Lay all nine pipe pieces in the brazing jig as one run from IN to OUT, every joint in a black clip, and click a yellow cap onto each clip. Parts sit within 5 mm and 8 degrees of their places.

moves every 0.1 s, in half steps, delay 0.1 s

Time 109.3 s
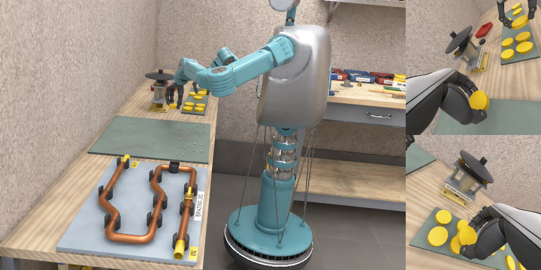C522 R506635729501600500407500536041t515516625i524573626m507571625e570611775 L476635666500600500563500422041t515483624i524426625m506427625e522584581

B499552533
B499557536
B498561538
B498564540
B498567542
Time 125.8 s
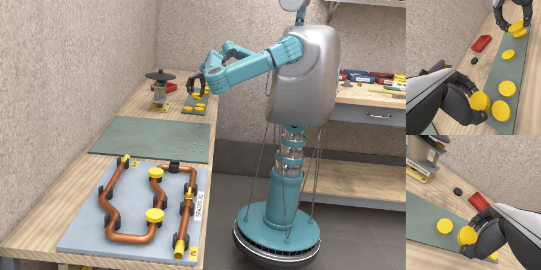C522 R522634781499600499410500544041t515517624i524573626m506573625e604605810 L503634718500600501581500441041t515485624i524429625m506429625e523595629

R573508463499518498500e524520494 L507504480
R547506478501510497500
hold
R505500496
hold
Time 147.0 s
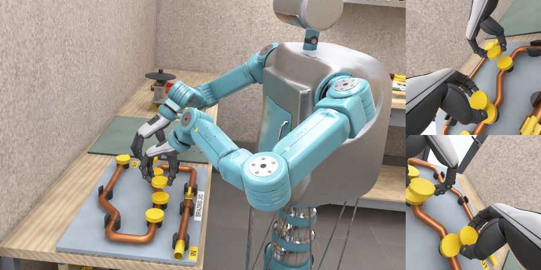C522 R466635528500600501409501458041t515516624i524572626m506572625e508605609 L478635492500600500594500466041t516484625i525428625m507428625e536593422

B502524513
B502518509
B501512506
B501505503
hold
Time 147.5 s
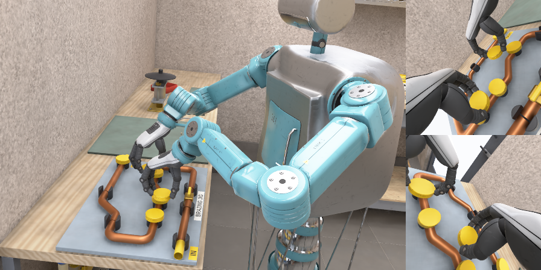C522 R467635512500600501411501455041t515516624i524572626m506572625e506605592 L480635476500600500595500469041t516484625i525428625m507428625e543593407

hold
hold
hold
hold
hold
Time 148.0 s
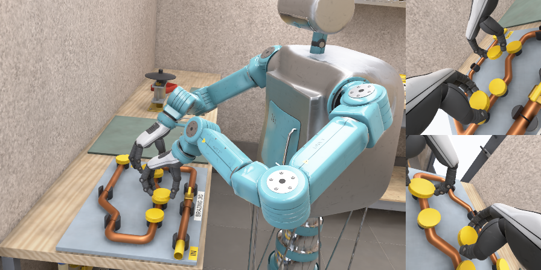C522 R467635513500600501411501455041t515516624i524572626m506572625e506605593 L480635477500600500595500469041t516484625i525428625m507428625e543593408

R479502491499500504500 L479502491501500504500
R456502477500500508500 L456502477502500509500
R430504465501502515500 L428504465503502513500
R413506457500502518500 L412506457503502515500
R410506456500502518500 L408506456502502517500
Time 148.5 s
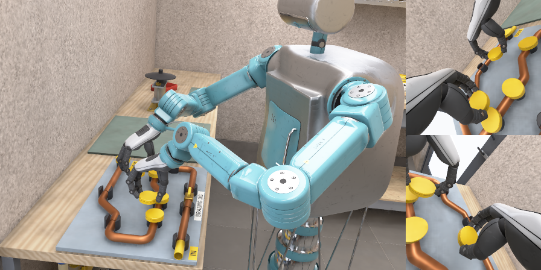C522 R454636506492600501411493456041t515516624i524572626m506572625e503605585 L467636470492600501595508468041t516484625i525428625m507428625e542593408

R415508460500502518500 L413508459502502517500
R437516469499500514500 L434514468503502515500
R459526480498500510500 L457526480e496504507
R481538492 L481538492501500504500e500510508
R492544498 L492544498e502516509
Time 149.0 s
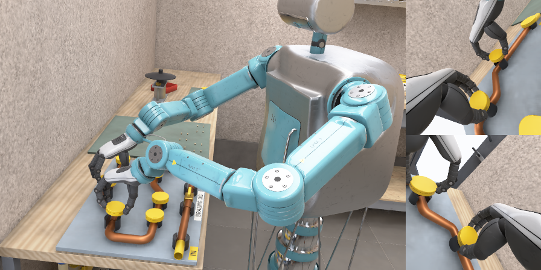C522 R439642499482598500411484457041t515516624i524572626m506572625e502605575 L451641463483598503593517467041t516484625i525428625m507428625e541593410

R492530500 L494532501
R485512501500500498500 L487512501499500498500
R485502503498500481500 L484502500498500481500
R487504501498500467500e478468478 L487504501498500467500
R492508500498500473500 L493506503498500473500
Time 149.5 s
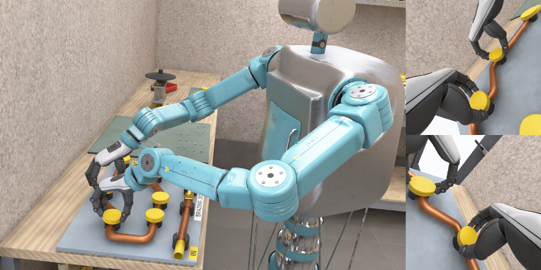C522 R437646499491600500410491457041t516515624i524571625m506571625e502605573 L450646463491600502594509467041t517485625i525429625m507429625e538593414

R500508500 L500508502i497514496m499512496
R502506499499500498500
L502506500
hold
hold
R502502500t501515498i499493498m500494498 L502502500t501485498i499507499m500506498
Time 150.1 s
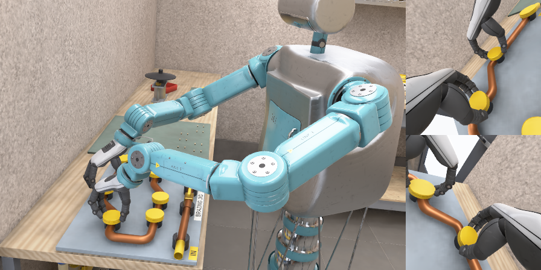C522 R437646499499600499410499457041t516515624i524571625m506571625e500602571 L450646463499600502595501467041t516485624i524428625m506429625e534591417

R502500500t501500500i500499500m500499500 L502498500t500501500i500501500m500501500
R500500500t500499500i500501500m500501500 Li500499500m500499500
Rt500498500i500501500m500501500 Lt500501500i500499500m500499500
Rt500499500i500502500m500502500 Lt500501500i500498500m500498500
R500496500t500498500i500503500m500502500 L500496500t500502500i500498500m500498500
R498478500t500494500i500510500m500511500 L498478500t500507500i500490500m500490500
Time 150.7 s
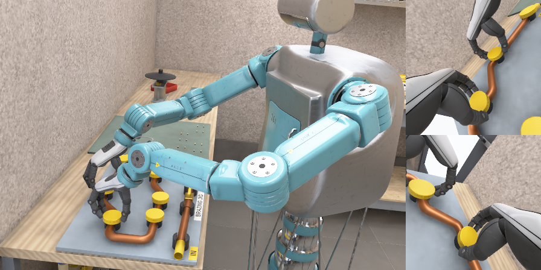C522 R437646499499600499410499457046t516512625i524574626m506574625e500602571 L450646463500600502595501467047t516487625i524426625m506426625e534590417

R491460496t500493500i500511500m500512500 L489462504t499506500i500489500m500489500
R465466484502500499500t500497500m500509500 L464468514498500500500t499503500m501491500
R442488474 L443488524496500499500
R454514479 L453514518i499499500
R481532492 L480532508
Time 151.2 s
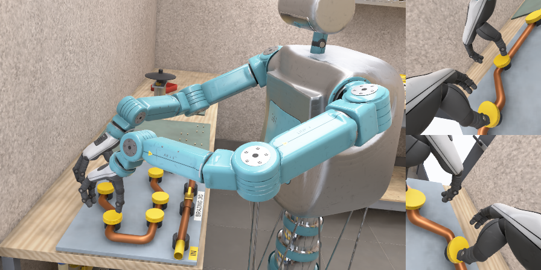C522 R429641495500600500410500457063t515507625i524585626m506585625e497595562 L442641466500600500595500467063t516493625i524415625m506415625e528587426

R497536497 L498536501
R500532500t500501500 L500532498t500499500
R500534502t501502500 L500536498
hold
Lt501497500
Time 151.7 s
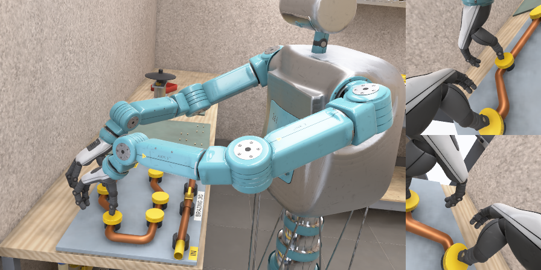C522 R428644494501600500410500456064t514506624i524585626m506585625e497595560 L440644467500600500594500467065t514494624i523414625m507415625e527588429

Rt502503501 Lt502496501
Rt503504501
R501520504 L501516494
R501496504 L501490496t503496501
R505468514t503503501 L512462509501500504500
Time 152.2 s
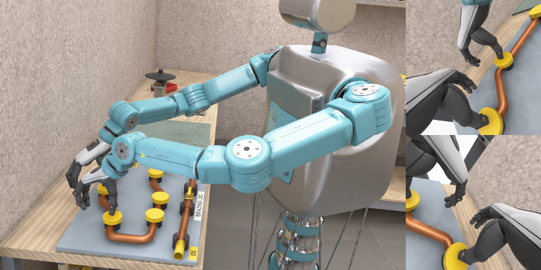C522 R428644495502600500410502456062t514508624i524585626m506585625e497595560 L441644467502600499594498467062t514492625i523414625m507415625e527588429

R517438531499500504500 L535438535501504504500t501499500e509480463
R535442560t500499500e498500586 L564452562501506502500t499501500e512486468
R550474586500498500500t499498500 L583488585500508500500t499502499
R560502602500496500500 L580512587500510500500
R564510612 L568514571500508500500
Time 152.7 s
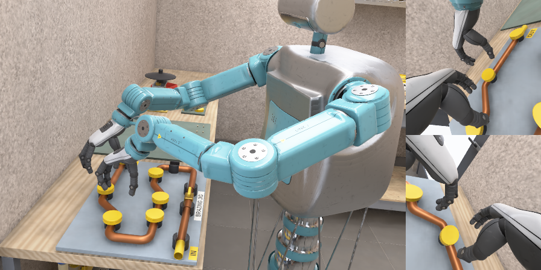C522 R438634511499600500410500455061t516509625i524585626m506585625e499598583 L456636483500600500592500462062t515491624i523414625m507415625e530587422

R568512613500498498500 L545508545
R568512612500496498500 L520504519
R559512600
R544508576
R528506548
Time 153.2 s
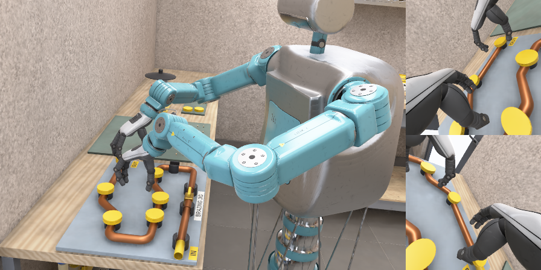C522 R453637538499600500412499453062t516509625i524585626m506585625e512598612 L462637489500600500592500460062t515492624i523414625m507415625e530589423

hold
R503502505
hold
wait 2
L500502502
hold
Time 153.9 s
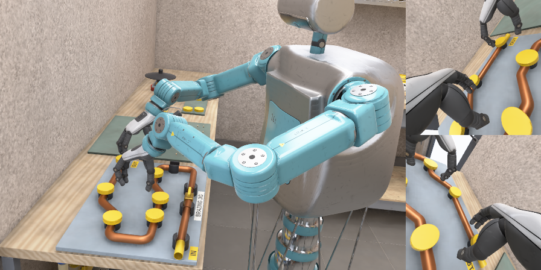C522 R454637540500600500412500453062t516509625i524585626m506585625e513598614 L462637489500600500592500460062t515492624i523414625m507415625e530589423

hold
hold
B499497497
B497488489
L501500504500502500500 B495475478
B492463466
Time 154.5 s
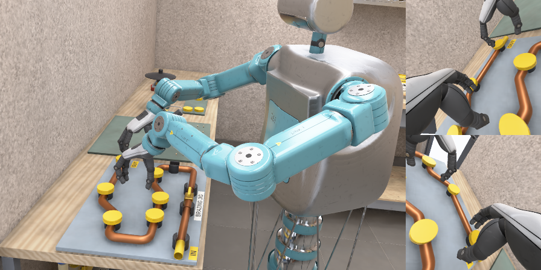C522 R455637550500600501410500456062t516509625i524585626m506585625e516598622 L461637499500600500590500457062t515492624i523414625m507415625e527589431

B489453457
B487446450
B485442446
B485441445
B485442446
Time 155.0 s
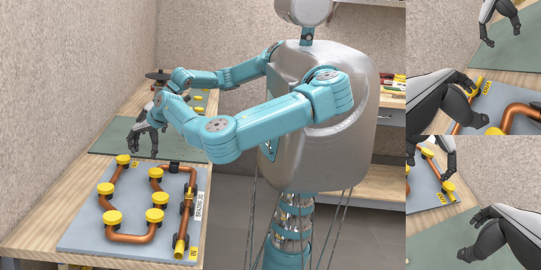C522 R465637607500600500403500474062t516509625i524585626m506585625e539598665 L461637556500600500580500440062t515492624i523414625m507415625e513589475

B486446450
B488453456
B491463465
B494474475
B497486487
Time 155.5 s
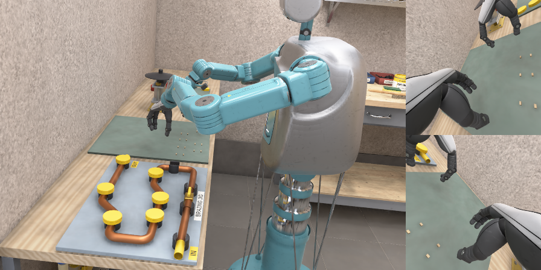C522 R482637650500600500401500489062t516509625i524585626m506585625e564598696 L470637600500600499570500429062t515492624i523414625m507415625e508589513

B500494494
B503489490
B505477478
B506463466
B506452457
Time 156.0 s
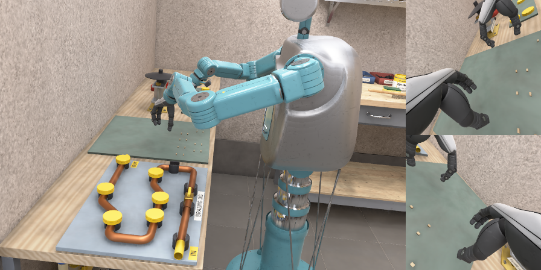C522 R485637663500600501400500495062t516509625i524585626m506585625e568598704 L470637614500600500566500425062t515492624i523414625m507415625e506589522

L500500502 B507444451
B508440446
B508438444
B508439446
B508443449
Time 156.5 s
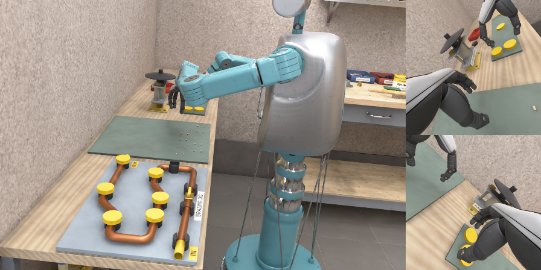C522 R510637723500600500401500517062t516509625i524585626m506585625e601598745 L484637678500600500548500412062t515492624i523414625m507415625e499589583

B507451455
B506460463
B504471474
B502484485
hold
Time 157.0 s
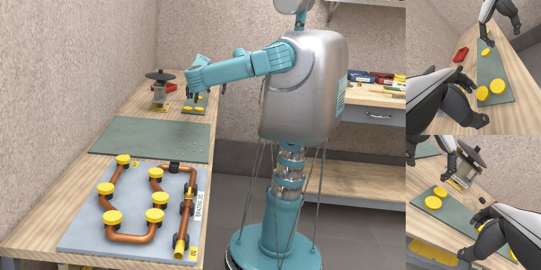C522 R529637753500600500404500529062t516509625i524585626m506585625e623598764 L499637712500600499537500407062t515492624i523414625m507415625e501589616

hold
hold
hold
hold
hold
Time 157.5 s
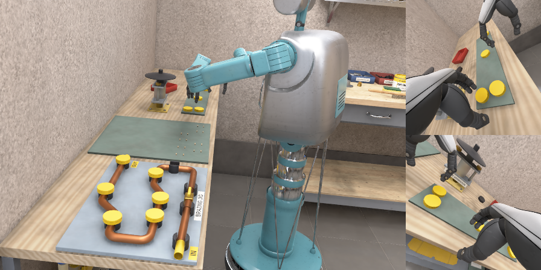C522 R529637752500600500404500529062t516509625i524585626m506585625e623598764 L498637711500600500537500407062t515492624i523414625m507415625e501589616

hold
R487500513 L489500521
R470500528 L477500542500498500500
R447500548 L472498554
R432502565500498500500 L474500549500498500500
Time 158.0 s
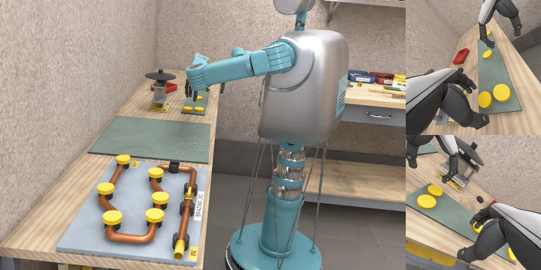C522 R523637758500600500404500529062t516509625i524585626m506585625e618598763 L495637718500600500538500407062t515492624i523414625m507415625e503588623

R424500572 L484500531
R425500569 L493500511
R440500555
R458500539
R479500520
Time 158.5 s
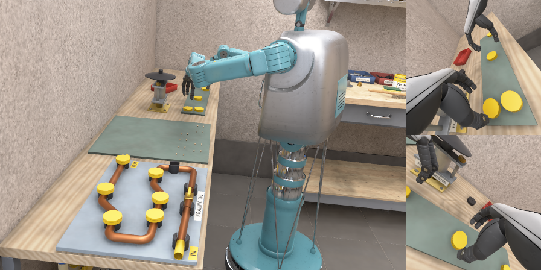C522 R506637773500600500404501528062t516509625i524585626m506585625e601595760 L492637722500600500538500408062t515492624i523414625m507415625e505587627

R492500507
hold
hold
R500500500500498500500
hold
R500500500500500500500
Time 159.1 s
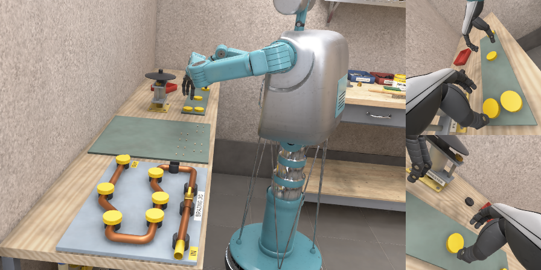C522 R505637774500600500404500527062t516509625i524585626m506585625e600595760 L492637722500600500538500408062t515492624i523414625m507415625e505587627

L499500498
hold
hold
hold
R500522500 L500522500
R500544500 L500544500
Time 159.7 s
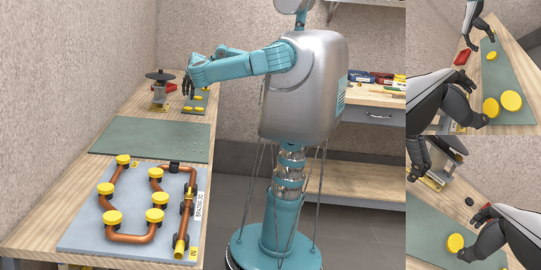C522 R505639774500600500404500527062t516509625i524585626m506585625e600595759 L492639722500600500538500408062t515492624i523414625m507415625e505588627

R500558500 L501558502
R500558500i500498500m500497500 L499560503t500496500i500503500m500503500
R500552500t499503500i500495500m500495500 L501552502t500494500i500505500m500505500
R500538500m500495500 L500540500m500505500
R500522500i500495500m500495500 L500522500t500495500i500505500m500505500
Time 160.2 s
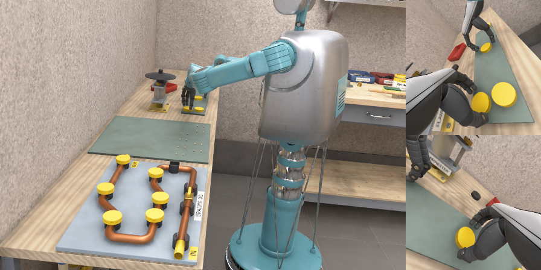C522 R505652774500600500404500527056t515510625i524581626m506581626e600600756 L492652722500600500538500408053t515487624i523418625m507419625e509594628

Rt500503500i500495500m500495500 Lt500496500i500505500m500505500
R500500500i500495500m500495500 Lt500496500i500505500m500505500
Rt500503500i500494500m500495500 Lt500497500i500505500m500505500
Rt500503500i500494500m500495500 Lt500501500i500505500m500501500
Rt500504500i500494500m500495500 Lt500497500i500502500m500502500
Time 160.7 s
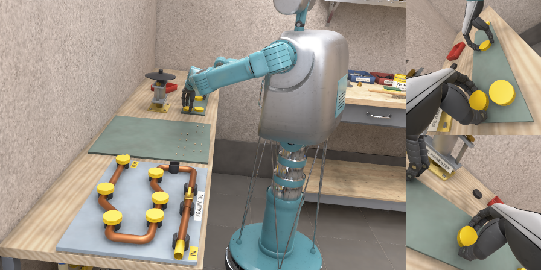C522 R505653774500600500404500527045t515513625i524574626m506574626e600600756 L492653722500600500538500408045t515485624i524425626m507424626e509595628

Rt500500499i499499500m500494500 Lt501486498i500505499m500506498
Rt500505499i499497499m500498499 Lt502475495i499509498m499511497
Rt501517497i499492498m500495497 Lt502473494i499512497m499512496
R500486500t502527495i499488497m500491496 L500486500t502473494i499513497m500514496
R500462500t502529494i499487497m500489496 L500462500i499514497m500514496e485480495
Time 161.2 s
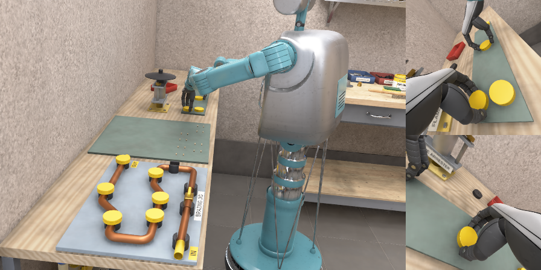C522 R505652774500600500404500527042t515515624i524572625m506571625e600600756 L492652722500600500538500408041t516482624i524426625m506425625e509594628

R499436498i498485496m500487496e504474518 L500436496e477468488
R500420493 L497418490500498500500e475464482
R501422471501502502500 L492422467503494501500e470472462
R503442435504504502500i498486497 L483448433504490502500e464488429
R503468400507508503500 L475478401504484502500e464504398
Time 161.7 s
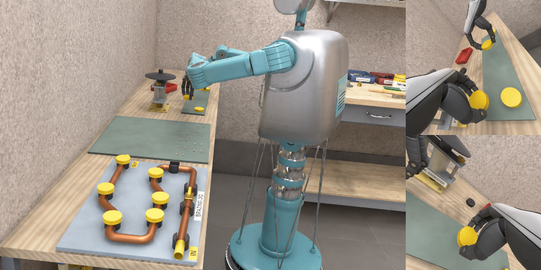C522 R505635768499600502404498529041t515515624i524571625m506571625e601595760 L491635715499600502542502409041t516482624i525426625m506426625e501588619

R501490378507508503500 L469500380505482501500e471512379
R500502369506508506500 L464510375507480503500e483512372
R502504368506510506500 L456510377507480503500e494508375
R503506367508510505500 L440508386508478502500e502502384
R503506367508510505500 L423506397508476502500e507494400
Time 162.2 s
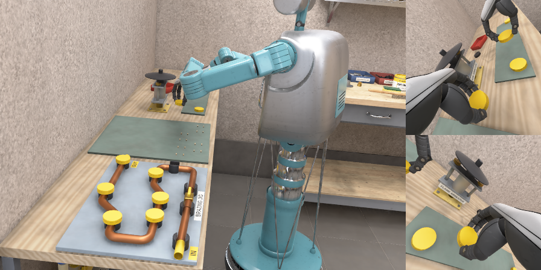C522 R506634734494599508407492536041t515515624i525571625m506571625e597603752 L480636684495600508558509419041t516482624i525426625m506426625e498590587

R502506368506510506500 L407502412509474504500e508488420
R501504371506508506500 L396496425509474504500
R503504386505508504500 L402494443508476502500
R503502412504506502500 L423494458507482500500
R500502446503504501500 L452498475505490501500
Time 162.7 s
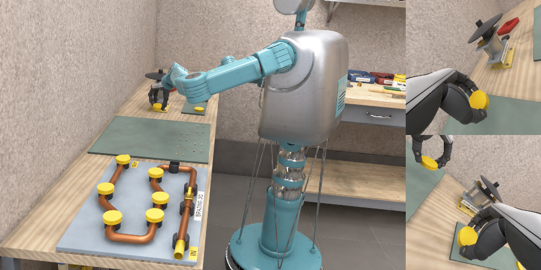C522 R507635704491599514411485543041t515515624i525571625m506571625e585611735 L456635666491599514573516434041t516482624i525426625m506426625e500587573

R500500477 L479500492501496502500
L495500499
hold
hold
B500501501
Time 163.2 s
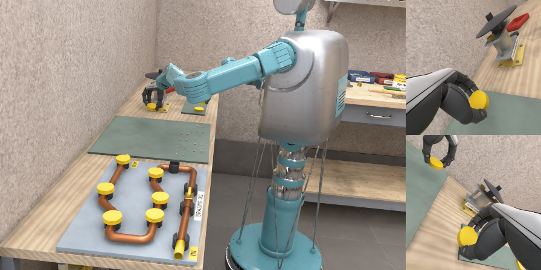C522 R507635701491598515411485544041t515515624i525571625m506571625e584611733 L453635664490598515574517435041t516482624i525426625m506426625e500587572

B499504505
B499510514
R499500498501500502500 B498516525
B497523536
L499500498502500499500 B495529545
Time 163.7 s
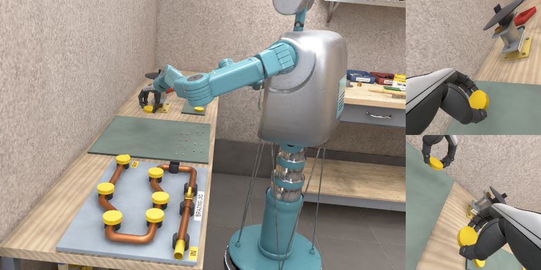C522 R500635687489598514408484537041t515515624i525571625m506571625e575611725 L449635647489598514579517441041t516482624i525426625m506426625e502587558

B494535553
R501500497 B493539560
B492543567
B492546572
B491549575
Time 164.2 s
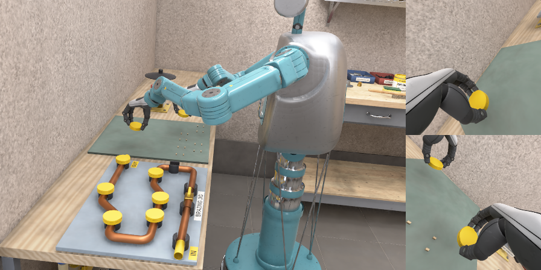C522 R486635644486598511403484517041t515515624i525571625m506571625e554611700 L445635594487598512589517459041t516482624i525426625m506426625e513587523

B490550577
L502500500 B490550578
B491550578
B491548575
Lt502473493i497514497m501512497 B491546571
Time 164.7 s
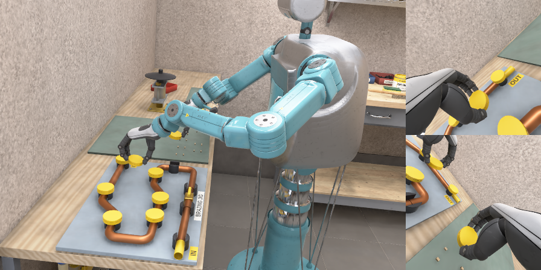C522 R484635573483598507402485485041t515515624i525571625m506571625e528611644 L460635513483598507598517490041t516482624i525426625m506426625e552587464

Rt503528494m500488497 B492543567
B493539561
B494534553
B495529545
B497523536
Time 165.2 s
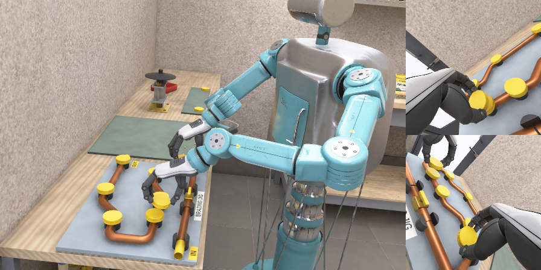C522 R495635527482598503408484464041t515515624i525571625m506571625e523611605 L486635462482598503598517511041t516482624i523426625m507425625e586587435

B498517526
B499510515
hold
hold
hold
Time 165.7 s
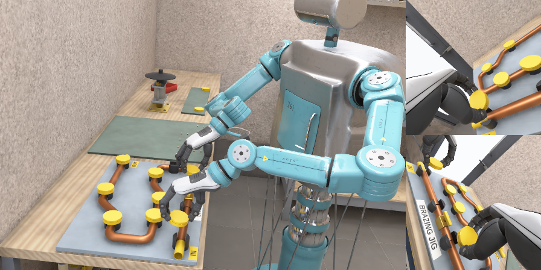C522 R499635516482598502410484459041t515515624i525571626m506571625e523611596 L493635452482598502597517516041t516482624i523426625m507425625e594587429

hold
hold
hold
hold
R507520487498498499500 L512520489497498501500
R511538476498496499500 L523540478496496501500
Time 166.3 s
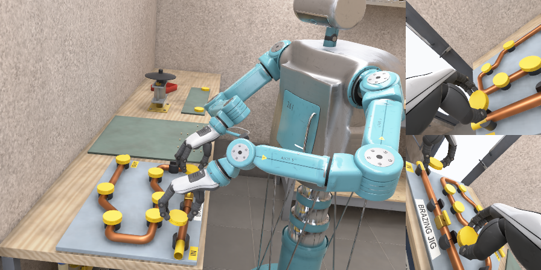C522 R499635516482598501410484459041t515515624i525571626m506571625e523612596 L493635452482598502597517517041t516482624i523426625m507425625e595588429

R510548478498496499500 L523550478497496501500
R505546485498496499500 L511546487497496501500
R496530494 L498530495
R485510499499500497500 L487510500499500497500
R482502502498500480500 L485504501498500480500
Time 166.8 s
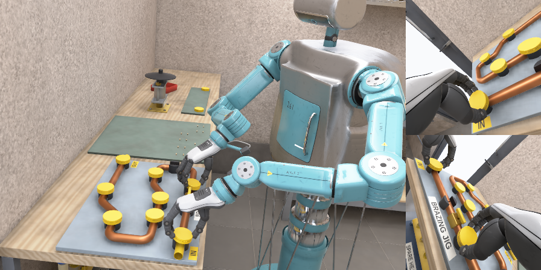C522 R500645512483599500411485456041t515515624i525571626m506571625e526614596 L496645448481598499596518519041t515482624i523426625m507425625e597591430

R487506502497500465500 L485504499497500465500
R494506500497500471500 L492508499497500471500
R500508500 L500508500t504472493i498512498
L503508499
hold
